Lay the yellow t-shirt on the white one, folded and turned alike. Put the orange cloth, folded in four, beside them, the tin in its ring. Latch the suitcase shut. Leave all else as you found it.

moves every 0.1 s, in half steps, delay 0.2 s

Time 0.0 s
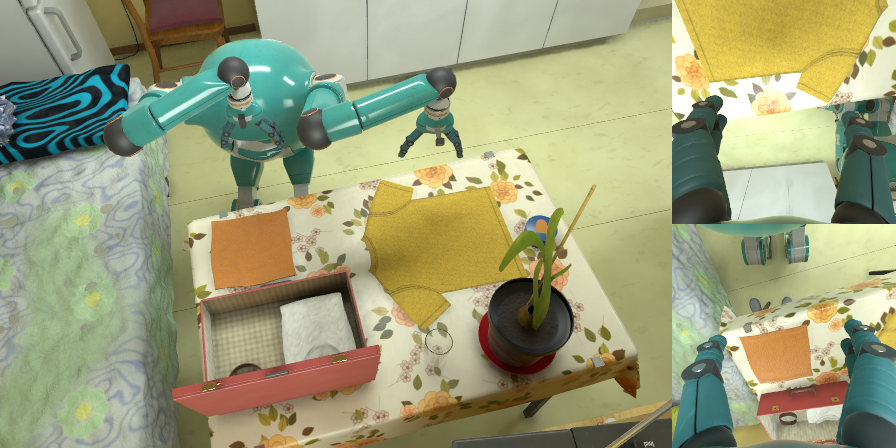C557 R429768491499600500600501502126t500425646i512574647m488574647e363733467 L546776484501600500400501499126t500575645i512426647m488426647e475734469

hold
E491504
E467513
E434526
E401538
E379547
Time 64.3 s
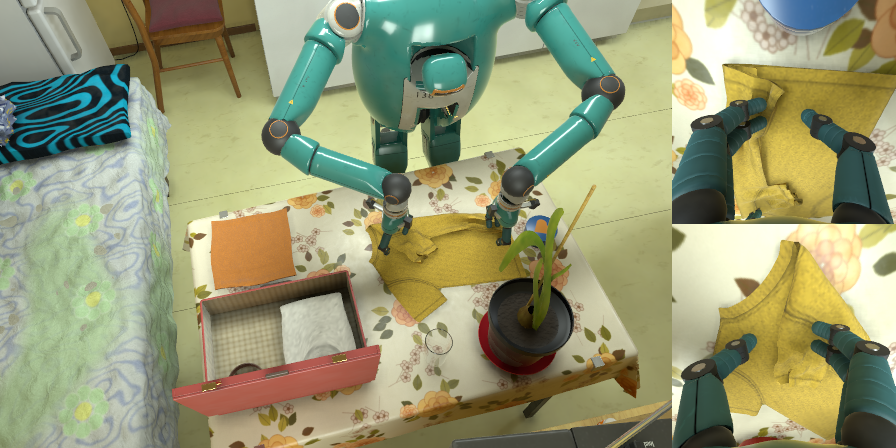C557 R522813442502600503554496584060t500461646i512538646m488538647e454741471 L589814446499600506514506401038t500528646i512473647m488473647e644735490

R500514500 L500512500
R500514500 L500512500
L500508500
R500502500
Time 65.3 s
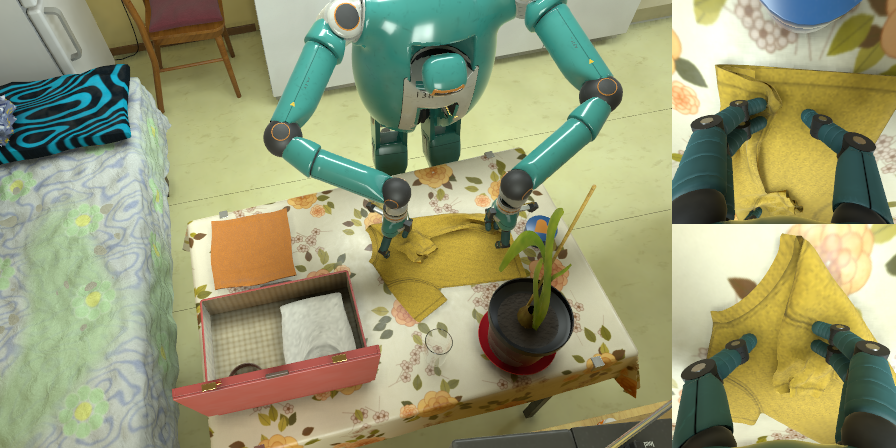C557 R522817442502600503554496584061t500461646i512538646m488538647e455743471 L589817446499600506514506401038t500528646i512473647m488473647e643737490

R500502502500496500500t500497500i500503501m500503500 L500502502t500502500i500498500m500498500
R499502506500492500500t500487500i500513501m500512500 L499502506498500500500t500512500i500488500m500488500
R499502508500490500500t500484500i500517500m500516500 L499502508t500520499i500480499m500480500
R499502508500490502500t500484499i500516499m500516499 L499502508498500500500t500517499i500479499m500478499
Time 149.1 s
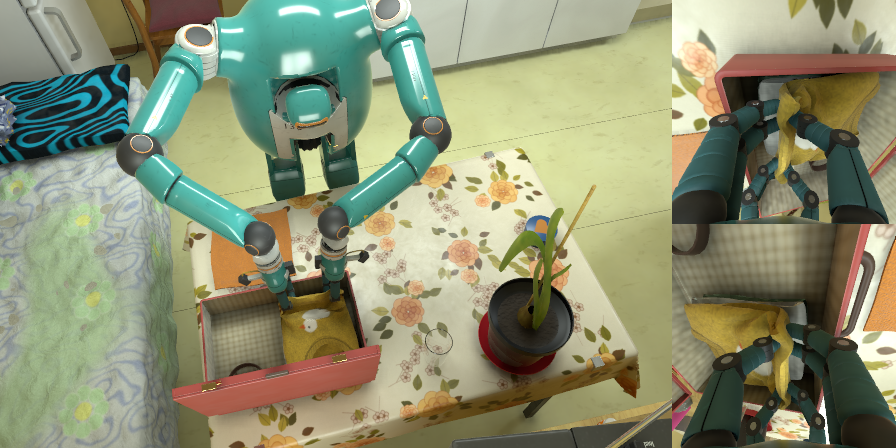C557 R454801393515598485480517596001t500491645i512509645m488509646e387713435 L480801397492598480518482403003t500511644i512490645m488493646e540732459

hold
hold
hold
hold
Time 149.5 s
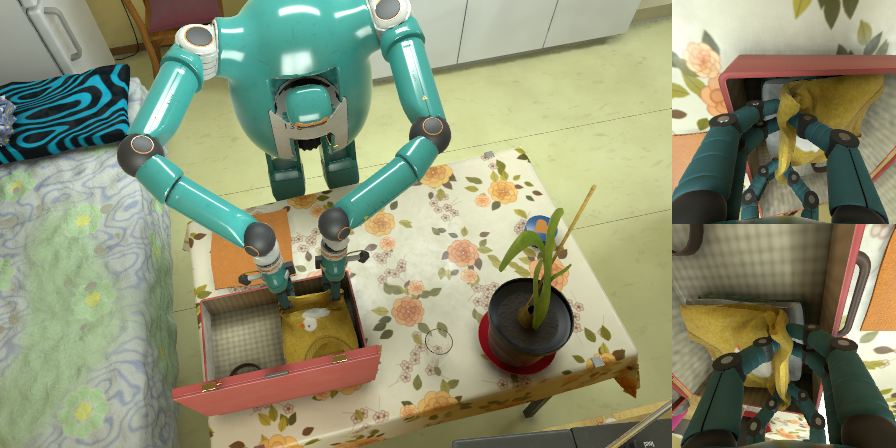C557 R454801393515598486480517596001t500491645i512509645m488509646e386713435 L480802398492598481517482403003t500511644i512490645m488493646e540732459

L500500500
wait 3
R500502498504500501500t500529482 L500500498504500501500
R500502498508500502500t500523486i500485493m500482491 L500502498508500502500t500478488i500514493m500517491
R500502498510500502500t500507495i500497498m500496497 L500502498510500502500t500493496i500503498m500503497
R500502498510500502500t500491499i500509501m500509500 L502502498510500502500t500508500i500491501m500490500
R500502500510500502500t500487500i500512501m500512500 L502502498510500502500t500512501i500489501m500487500
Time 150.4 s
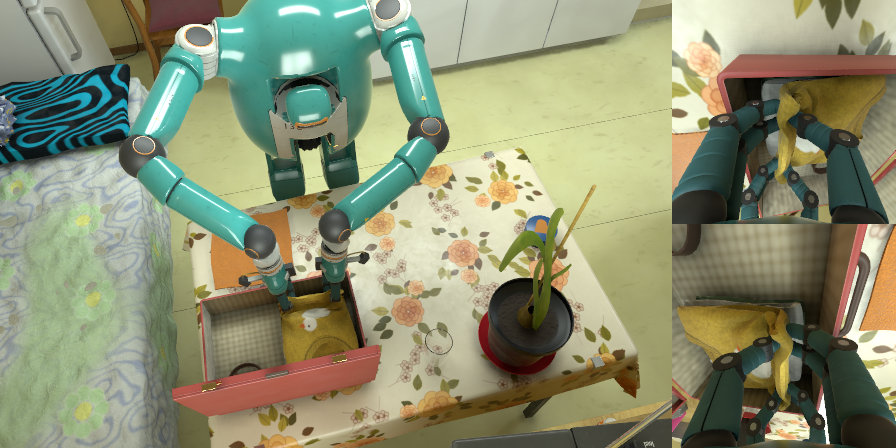C557 R454801393514598489480513597001t500491645i512509645m488509646e388714434 L480802398491598484518486403003t500511644i512490645m488492646e538733459

R500500500508500502500t500486501i500513502m500513501 L500500500508500502500t500513502i500488502m500486501
R502500500508500502500t500491501i500507501m500508501 L498500500508500502500i500494501m500492500
R501500504510500502500t500497501i500505501m500503501 L500500502508500502500t500502500m500497500
R501500506510500502500m500501500 L499498504510500502500t500499500m500501500
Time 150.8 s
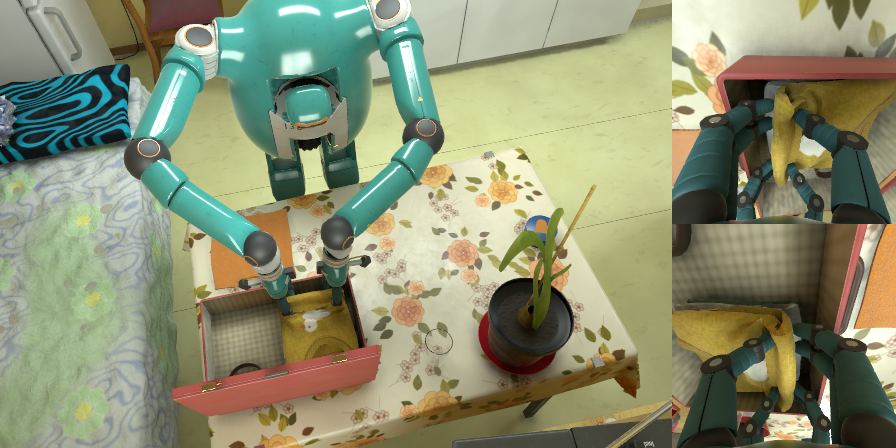C557 R454801392513599496480507598025t500478645i512519646m488521646e390715434 L480802397490599491518493402027t500522645i512479646m488479646e535733459

R498498508508500502500t500501500i500504501 L497496506508500502500i500501500m500500501
R498496510 L496496507504500501500t500496499i500503499m500502500
R498494512502500500500i500505501 L498494510t500493498i500506499m500505499
R498488512 L500486510t500495499i500505499m500504499
